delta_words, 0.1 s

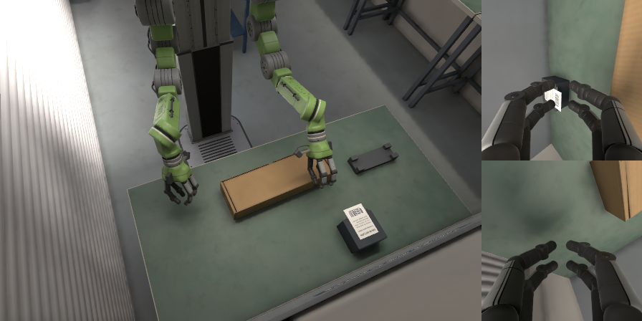R -152 946 369, 15 88 -44, 94 -27 -21, 14, tips 19 -15 147, 18 15 147, -18 15 147, -18 -15 147. L 328 916 424, 23 65 -73, -23 76 61, 21, tips 18 19 146, 18 -19 147, -18 -18 147, -18 19 147. Base. Camera 1936, 4 88 48, 100 -4 0

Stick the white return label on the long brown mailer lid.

R right 0 open 1i500500500m500500500r500500500 L right 57 down 11 near 2 tipnear 3 ccw 1 tipright 2 open 1t500500500i500500500m500500500r500500500 B500500500
